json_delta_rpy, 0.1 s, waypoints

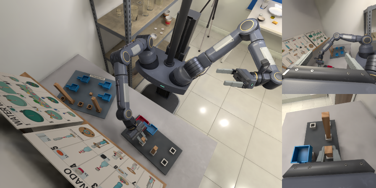R 610 168 102, 9 68 -73, 99 -13 0, 20. L 232 350 474, 44 -89 -7, -84 -39 -39, 110. Base. Camera 823 249 1021, -45 -26 -86, -56 83 4

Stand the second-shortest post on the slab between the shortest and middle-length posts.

{"right": {"position": {"x": -0.4, "y": -0.5, "z": -18.0}, "rotation": {"roll": -0.1, "pitch": 0.0, "yaw": 0.5}, "grip": 0.00}, "left": {"position": {"x": 0.8, "y": 0.4, "z": -0.1}, "rotation": {"roll": 0.1, "pitch": 0.0, "yaw": 0.0}}, "base": {"forward": 0.9, "left": -0.8, "turn_left": 0.0}}
